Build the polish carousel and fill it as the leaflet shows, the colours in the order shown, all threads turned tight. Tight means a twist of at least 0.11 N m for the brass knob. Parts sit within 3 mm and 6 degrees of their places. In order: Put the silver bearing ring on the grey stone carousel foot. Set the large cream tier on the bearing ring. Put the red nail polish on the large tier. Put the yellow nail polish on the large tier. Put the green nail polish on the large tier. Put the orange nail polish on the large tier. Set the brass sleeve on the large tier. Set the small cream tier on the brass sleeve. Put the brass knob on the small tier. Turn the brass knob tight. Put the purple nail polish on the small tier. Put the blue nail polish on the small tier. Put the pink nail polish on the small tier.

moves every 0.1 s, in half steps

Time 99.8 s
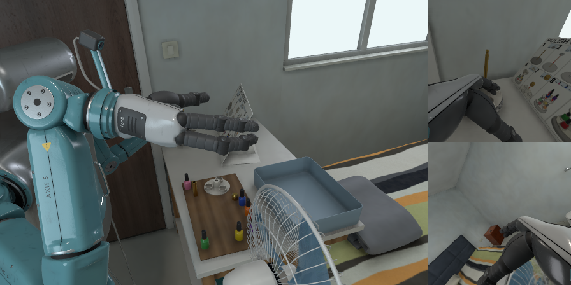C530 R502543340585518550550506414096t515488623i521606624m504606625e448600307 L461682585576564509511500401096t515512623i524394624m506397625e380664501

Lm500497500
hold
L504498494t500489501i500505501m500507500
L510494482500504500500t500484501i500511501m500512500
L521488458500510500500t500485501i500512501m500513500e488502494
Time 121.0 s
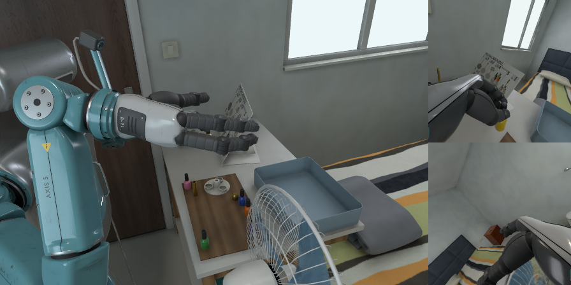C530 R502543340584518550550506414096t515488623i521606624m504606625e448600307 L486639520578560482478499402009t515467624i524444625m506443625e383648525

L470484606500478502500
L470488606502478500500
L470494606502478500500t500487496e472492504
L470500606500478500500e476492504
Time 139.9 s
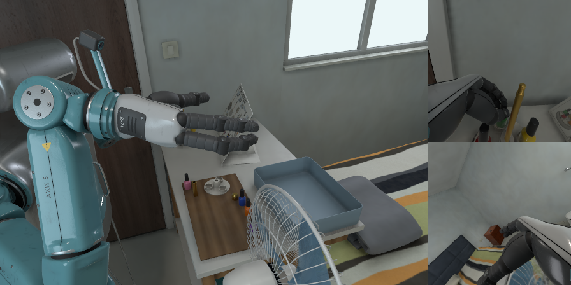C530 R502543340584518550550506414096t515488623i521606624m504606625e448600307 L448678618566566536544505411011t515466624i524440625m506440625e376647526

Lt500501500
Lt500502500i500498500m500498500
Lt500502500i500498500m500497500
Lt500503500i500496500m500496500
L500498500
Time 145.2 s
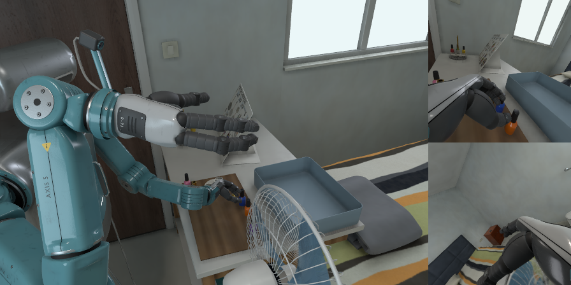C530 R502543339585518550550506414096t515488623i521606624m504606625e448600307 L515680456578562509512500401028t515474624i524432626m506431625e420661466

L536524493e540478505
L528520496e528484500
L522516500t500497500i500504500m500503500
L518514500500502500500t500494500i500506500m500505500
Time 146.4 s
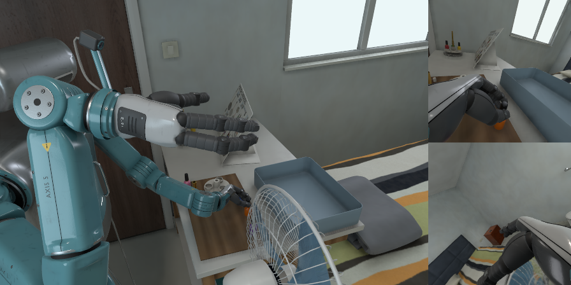C530 R502543340585518550550506414096t515488623i521606624m504606625e448600307 L522686455578561509511500401010t515467624i524443626m506441625e428655466

Lt502485496i498506498m500505498
Lt501487496i498507498m499506498
Li498508497
hold
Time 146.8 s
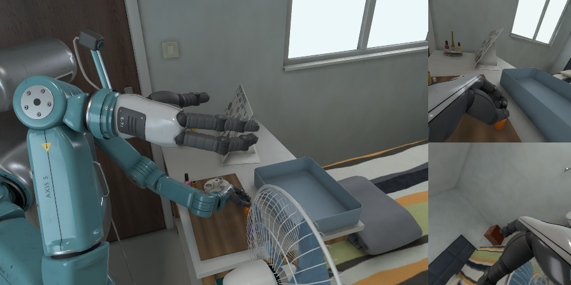C530 R502543340585518550550506414096t515488623i521606624m504606625e448600307 L522686455578561509511500401009t515466624i524443626m506441625e428655466

L500492500
L500478500
L500456502
L500436506
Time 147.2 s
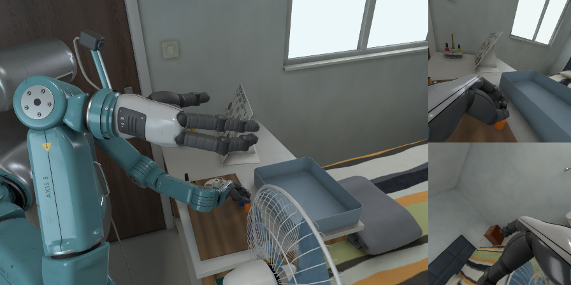C530 R502543340584518550550506414096t515488623i521606624m504606625e448600307 L522681455578561509511500401009t514466624i524443625m506441625e429655467

L496426518500498500500
L489428534500494500500
L483440558500490500500e503500538
L477456582500484500500e497502552
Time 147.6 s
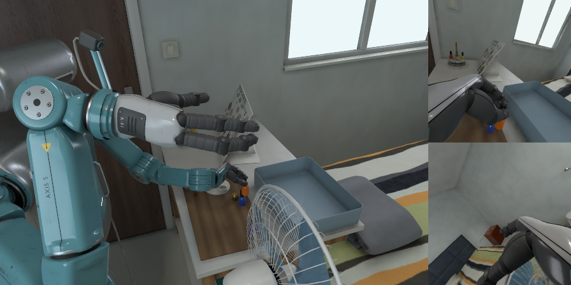C530 R502543339584518550550506414096t515488623i521606624m504606625e448600307 L520667462578562511515500401009t514466624i524443625m506441625e429655472

L470468600502482500500
L468476605502480500500
L468482605500480500500
L468484605500480498500e473510540
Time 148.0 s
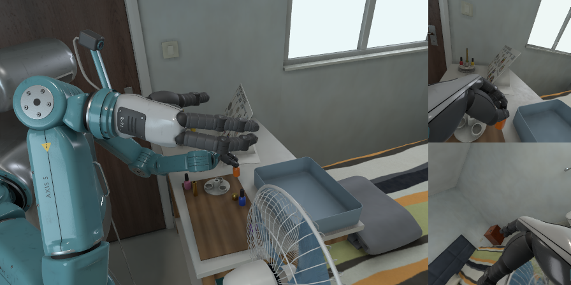C530 R502543340584518550550506414096t515488623i521606624m504606625e448600307 L513661487575562523529500404009t514466624i524444625m506441625e426656484

L466486607500482500500e468516525
L464486605500482500500e464520507
L460488605502480500500e468516507
L458490605502480500500
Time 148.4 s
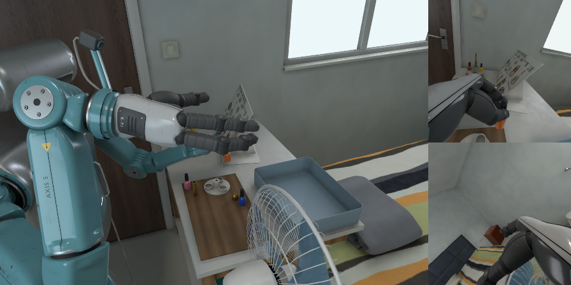C530 R502543339584518550550506414096t515488623i521606624m504606625e448600307 L504658510571562533542500409009t514466624i524444625m506441625e419660488

L456494603502480500500
L452498601502480500500
L448500599500480500500e467500545
L446502599500480500500e465498545
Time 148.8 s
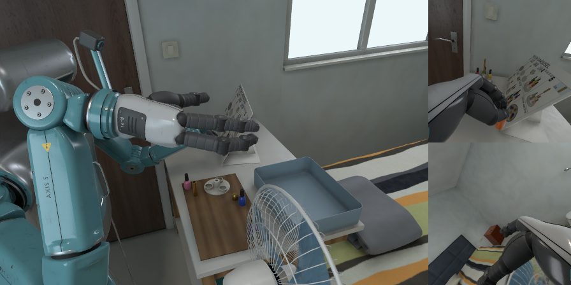C530 R502543339584518550550506414096t515488623i521606624m504606625e448600307 L494657532566561543554500416009t514466624i524444625m506441625e412660496

L442506597500480500500e461498541
L438510595500480500500e459498537
L436512593500480500500e457498533
L434514591502482500500e455498531
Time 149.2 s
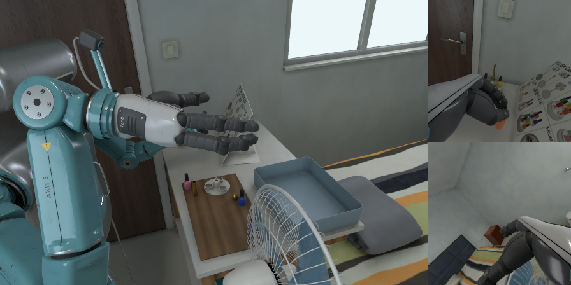C530 R502543340584518550550506414096t515488623i521606624m504606625e448600307 L481660552560561551565500424009t514466624i524444625m506441625e404660504

L432516589502482500500e455496529
L431518587500480500500e458496525
L431518585500480500500e460494521
L431518585500482500500e462494521
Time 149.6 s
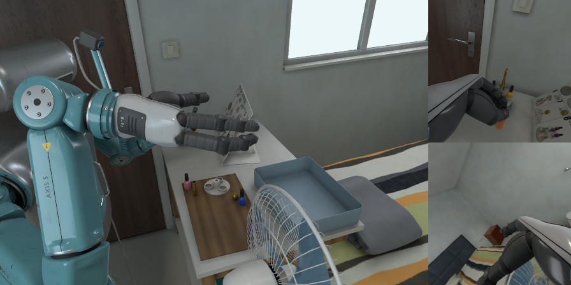C530 R502543340584518550550506414096t515488623i521606624m504606625e448600307 L466663571553561559575500434009t514466624i524444625m506441625e394659510

L433520587500482500500e468492521
L434524589500482502500e474490520
L451526585500484502500e488488520
L473530576500488500500e504486518
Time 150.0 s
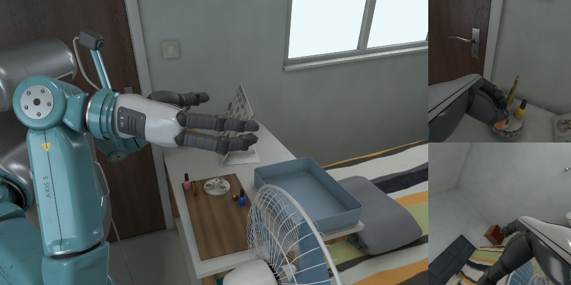C530 R501543340584518550550506414096t515488623i521606624m504606625e448600307 L454669589545562565582500443009t514466624i524444625m506441625e389657514

L493528556500492500500
L505520532
L508510516
L506504506
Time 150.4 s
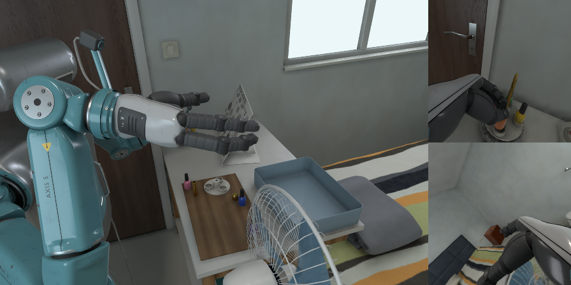C530 R502543340585518550550506414096t515488623i521606624m504606625e448600307 L454673596543562566584500445009t514466624i524444625m506441625e392655516

L504502502
Lt503487496m500506497
hold
hold
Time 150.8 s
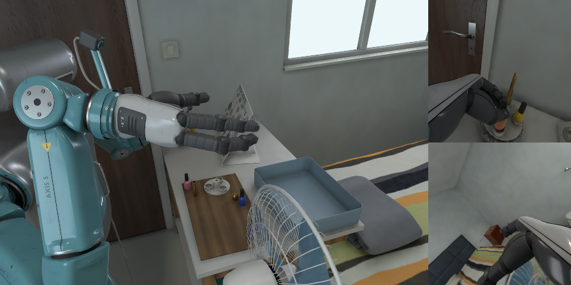C530 R502543340585518550550506414096t515488623i521606624m504606625e448600307 L454673596543562566583500445009t515466624i524443625m506441625e392655516

L500502500
L504504502
L506506504498500502500
L506508504496500502500
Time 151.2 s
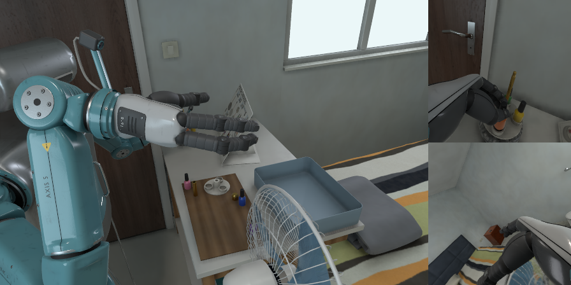C530 R502543340585518550550506414096t515488623i521606624m504606625e448600307 L455674597543562565583500445009t515466624i524443625m506441625e393655516

L504510502
L500510502
L500510500
L500512500
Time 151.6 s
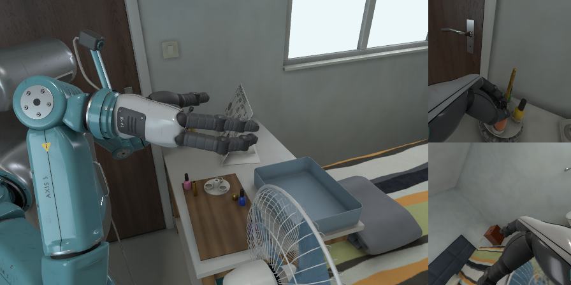C530 R502543339585518550550506414096t515488623i521606624m504606625e448600307 L456675597543563565583500445009t516466624i524443626m506441625e394655516

L500514500
L500498500
Lt499487496
hold
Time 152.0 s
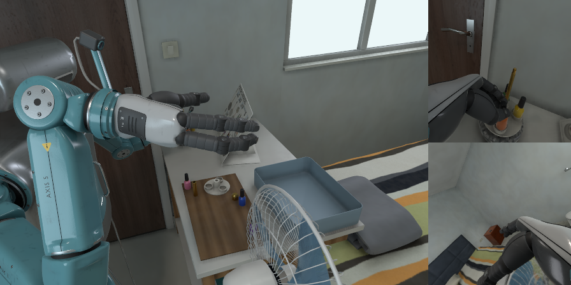C530 R502543340584518550550506414096t515488623i521606624m504606625e448600307 L455676597543563565583500445009t516466624i524443625m506442624e394655516

hold
hold
hold
L500494500
L500490500
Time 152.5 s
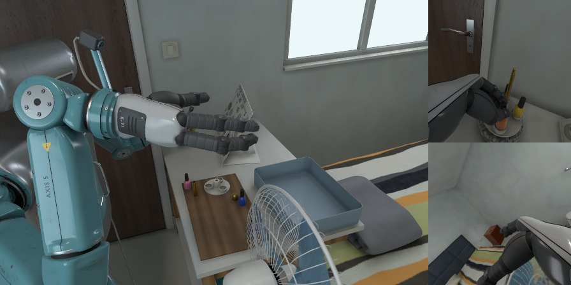C530 R502543340585518550550506414096t515488623i521606624m504606625e448600307 L456675597543563565583500445009t516466624i524443625m506441624e394655516

L500490500
L500492500
hold
L500498500
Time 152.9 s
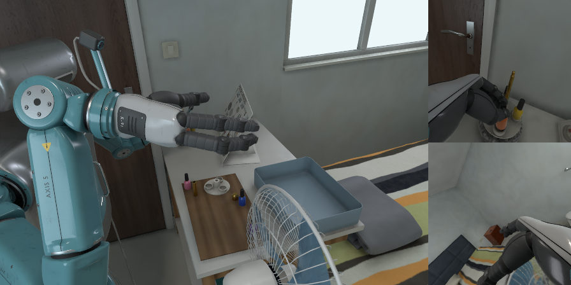C530 R502543340585518550550506414096t515488623i521606624m504606625e448600307 L456673597543563565583500445009t516466624i524443625m506441624e394655516

hold
hold
L500500500500500502500
L502500502498500506500t499487496m500505499
L504502504496500510500
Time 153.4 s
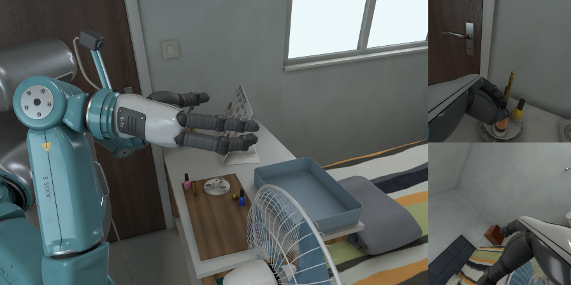C530 R502543340585518550550506414096t515488623i521606624m504606625e448600307 L456674597541565564583502445009t515466624i524443625m506441625e395654517

L506502504496500510500
L506504502496500508500
L502506502498500506500
L500508502
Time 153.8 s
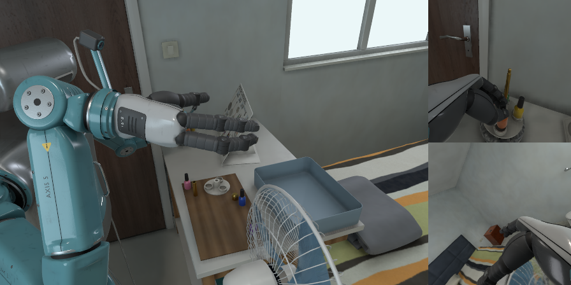C530 R502543340585518550550506414096t515488623i521606624m504606625e448600307 L456675598538568563583505445009t514465624i524443625m506440626e397653518

L500508500
L500510498
L500500500
Li499506498m500507497
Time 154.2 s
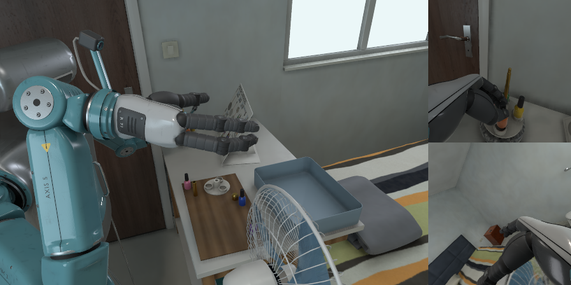C530 R502543339585518550550506414096t515488623i521606624m504606625e448600307 L456675598537568563583505445009t514465624i524444625m506440626e397653517

hold
hold
hold
hold
L500496500
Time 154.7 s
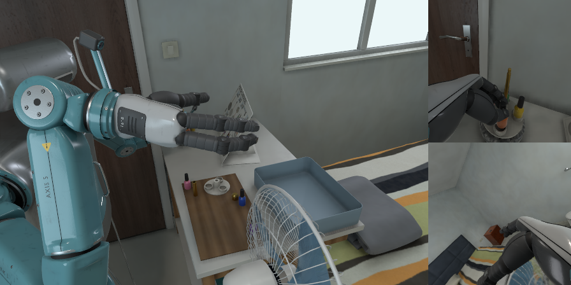C530 R502543340585518550550506414096t515488623i521606624m504606625e448600307 L456675598537568563583505445009t514465624i524444625m507440626e397653518

L500492500
L500490500
L500492500t502488496
hold
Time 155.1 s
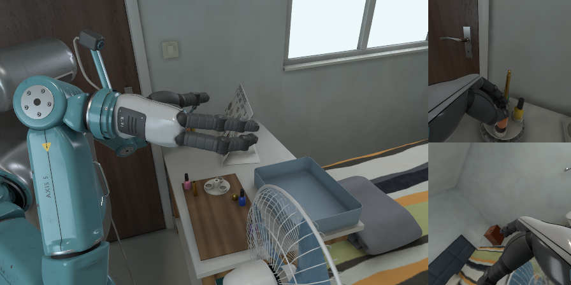C530 R502543340585518550550506414096t515488623i521606624m504606625e448600307 L456673598537568563583505445009t515466624i524444625m507440626e397653518

hold
hold
L500500500498500500500
L502502500494500502500
L502504500492500502500
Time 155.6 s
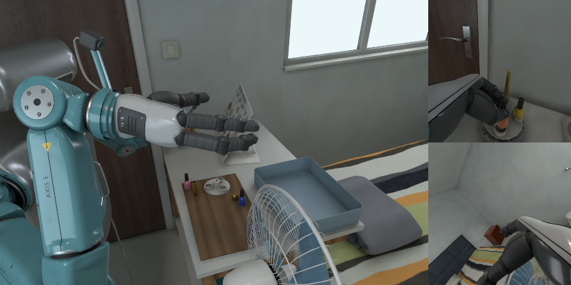C530 R502543340585518550550506414096t515488623i521606624m504606625e448600307 L457674598537570561583504445009t515465624i524443625m507441626e398653518

L500506498492500502500
L500506498
L500508500
L500512500
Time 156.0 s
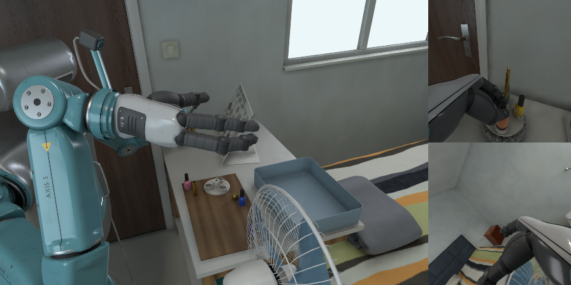C530 R502543340585518550550506414096t515488623i521606624m504606625e448600307 L457675598537572559583503445009t515465624i524443625m507441626e399652518

L500512500
L500510500
L500510500
L500508500
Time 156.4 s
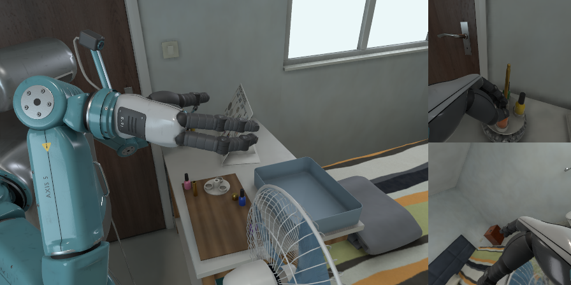C530 R502543340585518550550506414096t515488623i521606624m504606625e448600307 L457677598537572559583503445009t515465624i524443626m507441626e399653517

hold
hold
L498500498
L494500496
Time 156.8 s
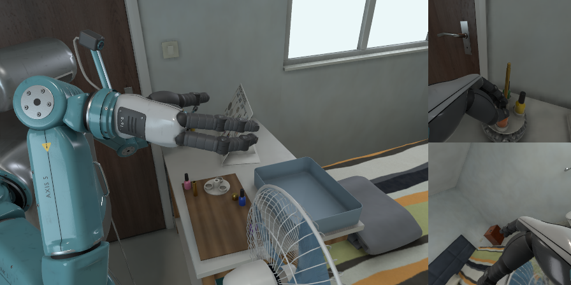C530 R502543340585518550550506414096t515488623i521606624m504606625e448600307 L457678598537572559583503445009t515465624i524443626m507441626e399653517

L492500496
L492500498t501491497i499505498m499506497
Lt500497499i500502499m500502499
L498500500t500501500i500499500m500499500
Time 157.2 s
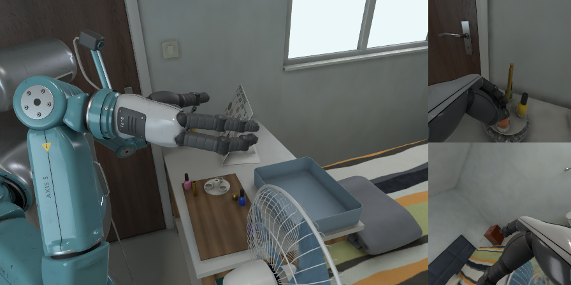C530 R502543340585518550550506414096t515488623i521606624m504606625e448600307 L455678597537572559583503445009t515466624i525443625m507441625e397654517

Lt500501500i500498500m500498500
Lt500501500i500498500m500498500
Lt500502500i500498500m500497500
Lt500505500i500494500m500495500
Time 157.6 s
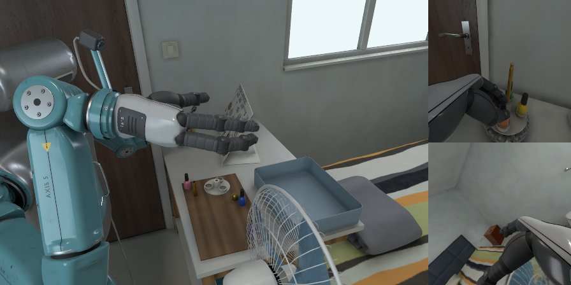C530 R502543340585518550550506414096t515488623i521606624m504606625e448600307 L455678597537572559583503445014t515468624i525441626m507438625e397654517

Li499494500m500496500
Lm500498500
Lt500501500
L500498500
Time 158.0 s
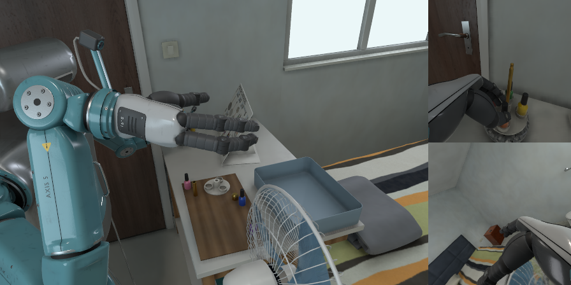C530 R502543340585518550550506414096t515488623i521606624m504606625e448600307 L455678597537572559583503445023t515472624i524435626m507434625e397654517

L500488500
L498478494t500499500
L496476476
L493480458
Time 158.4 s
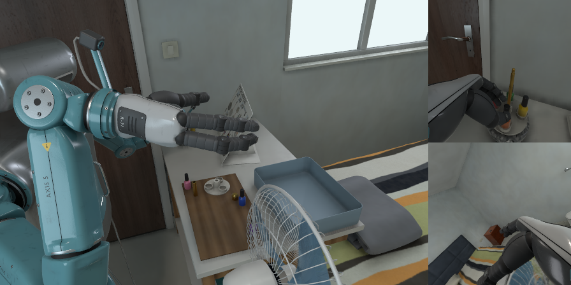C530 R502543340585518550550506414096t515488623i521606624m504606625e448600307 L455674594537572559583503445022t515472624i524435626m507434625e396654517

L493490458e482512490
L493498470
L496502484
hold
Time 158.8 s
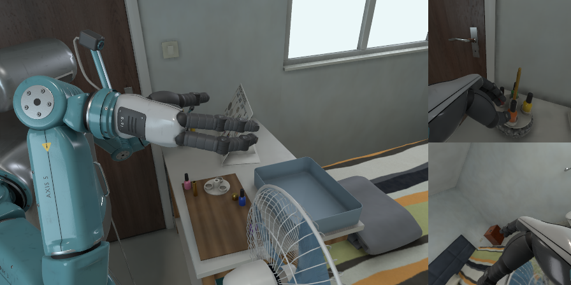C530 R502543340585518550550506414096t515488623i521606624m504606625e448600307 L453673588537572559583503445022t515471624i524435626m507434625e393656515

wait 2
Lt500501501i500498501m500501499
Lt500510502i499488502m499508494
Lt499524502i497474502m498521476
Lt500533499i494469499m499521460
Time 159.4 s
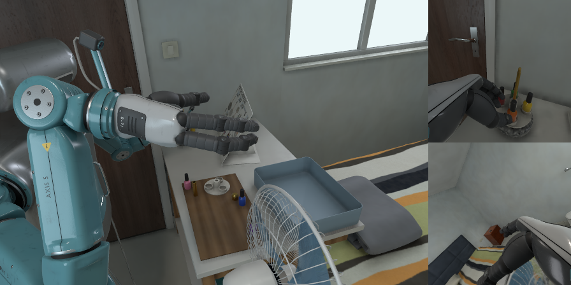C530 R502543340584518550550506414096t515488623i521606624m504606625e448600307 L453673588537572559583503445034t515482626i523421628m506446616e393656515

Lt500530497i495473496m500511464
Lm501501480
Li497494498m501501492
Lm501500495
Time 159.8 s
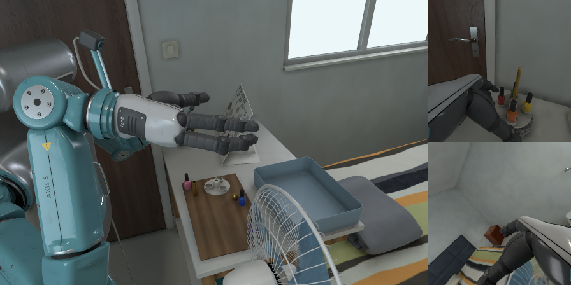C530 R502543340584518550550506414096t515488623i521606624m504606625e448600307 L453673588537572559583503445070t515511623i517396624m506457579e393656515

Lm500500495
Lm500499497
L502500492t500491501i499505501
L502500478500504500500t500485501i499511501
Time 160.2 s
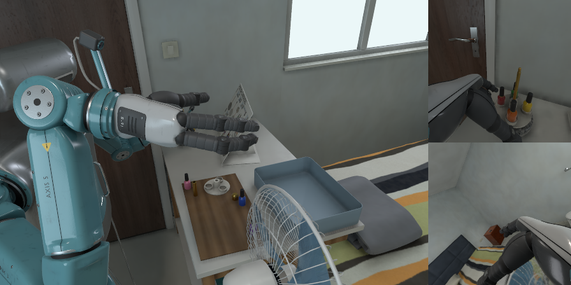C530 R502543340585518550550506414096t515488623i521606624m504606625e448600307 L453673588537572559583503445071t515511623i516395624m506457575e393656514

L507498452502508498500t500486501i499512501
L509498422504512496500t500488500i500513500
L514498400504514494500t500487500i500513500e469524463
L514496392504516494500t500487500i500512500e469522463
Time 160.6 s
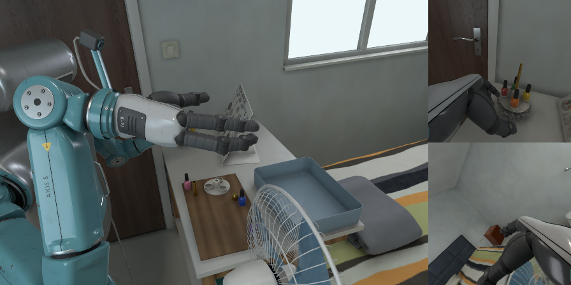C530 R502543340585518550550506414096t515488623i521606624m504606625e448600307 L455672576542570557579502439045t515494624i515411625m506457575e389660509

L516496388504518494500t500488500i500513500e473520460
L516498386504518492500t500490500i500512500e477520458
L516498386504518492500t500501500i500502500e481520454
L516498388504518494500t501496499i501506499m500500498e487524436
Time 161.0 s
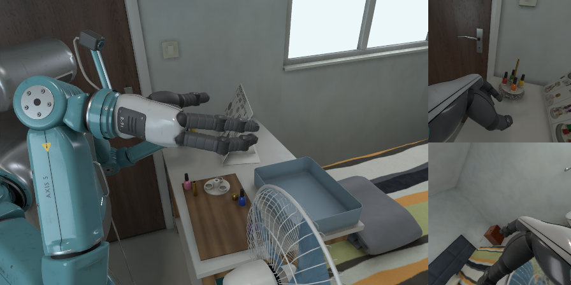C530 R502543340585518550550506414096t515488623i521606624m504606625e448600307 L459671552552566554571501430023t515480625i515427625m506457575e383665500

L516496388504518494500t500498500i500503500m500500499e491526420
L516496386504518494500t500496500e491520428
L516496386504516494500t500497500i500503500e491512446
L516496388504516494500t500499500i500501500m500500501e491506456
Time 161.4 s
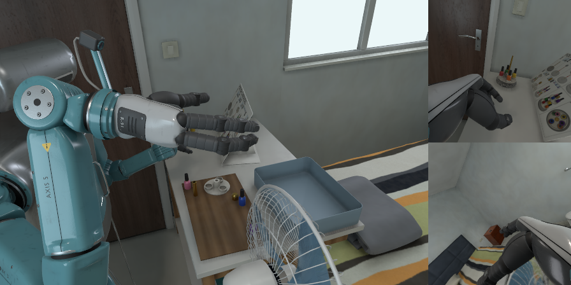C530 R502543339585518550550506414096t515488623i521606624m504606625e448600307 L462670528562562548562500421020t515478624i515429625m506457573e382669485

L516498388504518492500t500496499i500504499e493506458
L516498388504518492500t499500500i500499500e495506458
L516498396502516494500t500501500e499504460
L514496410502516496500e501500464
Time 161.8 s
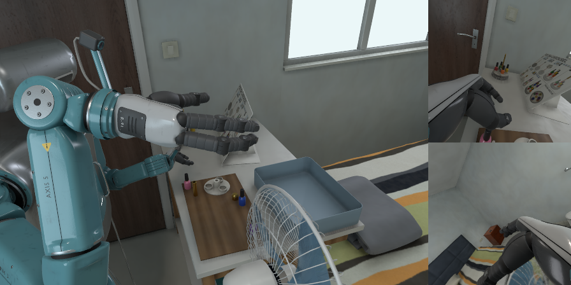C530 R502543339585518550550506414096t515488623i521606624m504606625e448600307 L466669501571557541550500414018t515476624i515430625m506457574e381670476

L509498432502512496500e500500474
L507500456
L504500478500504498500
L502500490
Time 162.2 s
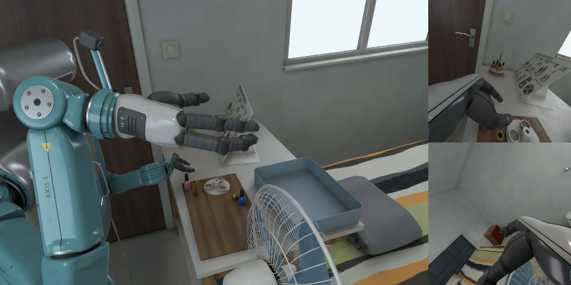C530 R502543340585518550550506414096t515488623i521606624m504606625e448600307 L468669491574555538546500411019t515477624i515430625m506457574e381670472

hold
hold
hold
L502510496
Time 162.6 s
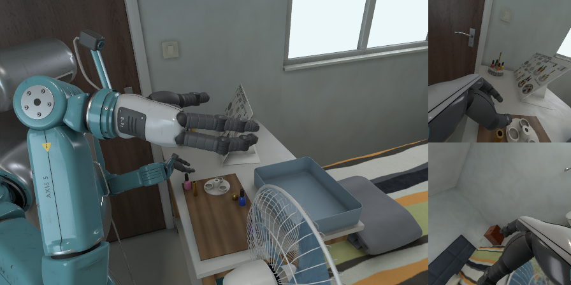C530 R502543340585518550550506414096t515488623i521606624m504606625e448600307 L468669490575555537545500411019t515477624i515430625m506457574e381670472

L504524492
L508540484
L510550480
L508550484
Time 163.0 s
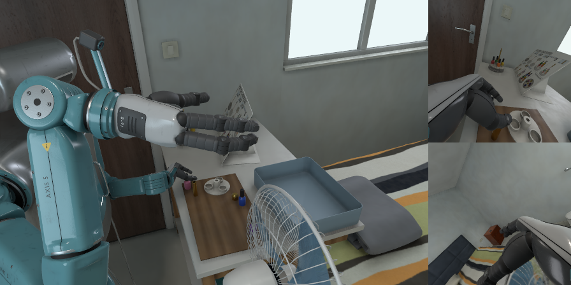C530 R502543340585518550550506414096t515488623i521606624m504606625e448600307 L470678487575555537545500411019t515477624i515430625m506457574e380670470

L504542490
L502534494e500500504
L502526496t500498500i500502500
L500522498t500496500i500504500
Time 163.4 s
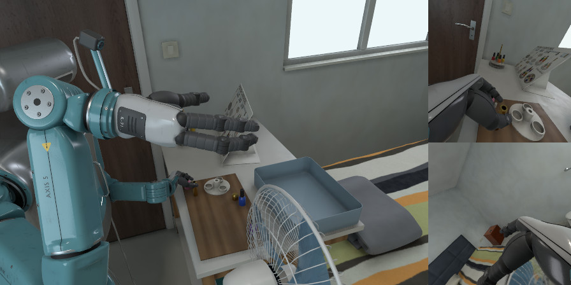C530 R502543340585518550550506414096t515488623i521606624m504606625e448600307 L471684486575555537545500411018t515476624i516431625m506457574e380670470

L500518500t500496500
L500512500t500496500i500504500
Lt500496500i500504500
Li500504500
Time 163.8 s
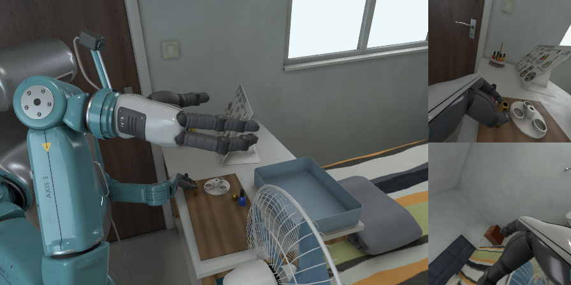C530 R502543340585518550550506414096t515488623i521606624m504606625e448600307 L471687486575555537545500411011t515471624i516435625m506457574e380670470

Lt500497500i500504500
Lt500497500i500504500
Lt500496500i500504500
Lt500501500i500501500
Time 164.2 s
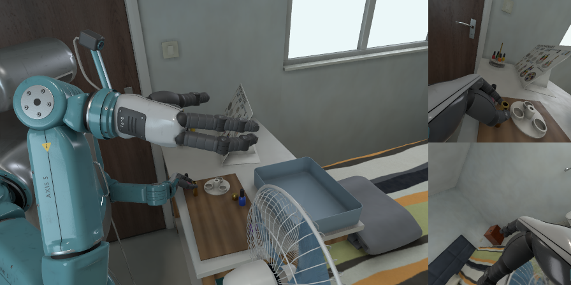C530 R502543340585518550550506414096t515488623i521606624m504606625e448600307 L471686486575555537545500411006t516469625i516439626m506457574e380670470

Lt500497499i500504499m500500499
Lt500493498i501507498m500500497
L500492500t500489497i501509497
L500478500m500500497
